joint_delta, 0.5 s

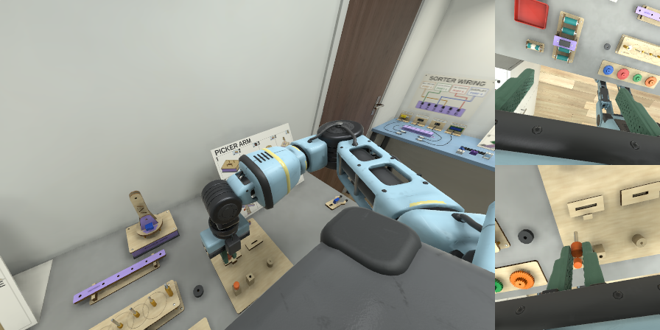R joints 104 43 -105 124 84 -78 -96, 352 -165 96, -3 0 -100, -4 -100 0, 14. L joints 5 128 24 102 130 -93 24, 373 400 418, 0 0 -100, 0 -100 0, 110. Torso joints 494. Base. Head -37 35. Camera 116 -53 579, 66 -49 -57, -60 -80 0

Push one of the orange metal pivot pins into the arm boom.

R474310448425061483725486 L501500500500500499500500 B500500500
